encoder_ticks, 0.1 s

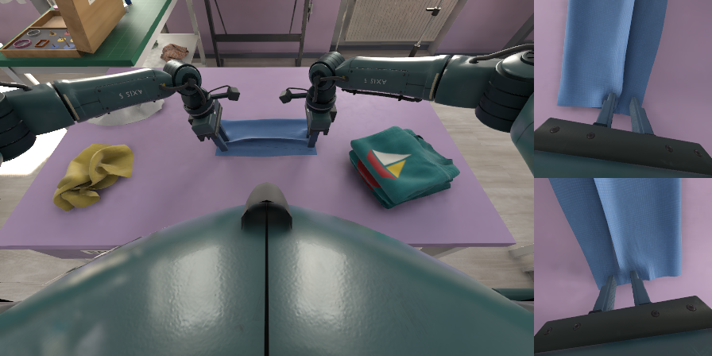R joints 84 23 -105 72 -90 72 -40, 540 -128 834, 1 0 -100, 100 1 1, 26. L joints 76 33 -92 79 -89 67 -46, 524 123 837, 0 -26 -97, -100 0 0, 26. Torso joints 396. Base. Head 0 57. Camera 99 0 1310, 54 0 -84, 0 -100 0
3003,2313,855,2872,1018,2862,1588,26,2909,2422,998,2952,1032,2810,1529,26,396,0,0,2048,2047,2700

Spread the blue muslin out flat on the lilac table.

3002,2318,854,2885,1019,2863,1596,34,2908,2428,997,2965,1028,2808,1537,34,396,0,0,2048,2047,2699
